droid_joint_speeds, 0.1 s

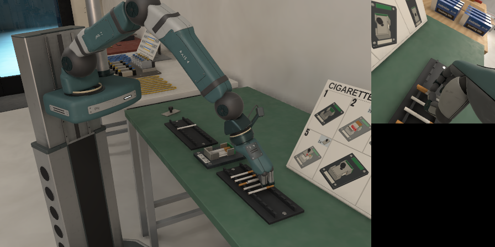R joints -7 54 85 15 41, 692 108 47, -12 39 -91, 85 -43 -29, 0, tips 17 36 105, 19 53 108, 6 44 69. Torso joints 744. Base. Camera 1107 -672 590, -61 69 -38, 76 64 -6

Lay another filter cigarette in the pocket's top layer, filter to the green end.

[-0.25, -0.39, 0.71, -0.08, 0.35, 1.00, 0.000, 0.000, 0.000, 0.000, 0.000, 0.000, 0.000, 0.000, 0.000, 0.000, 0.000, 0.000, 0.00]
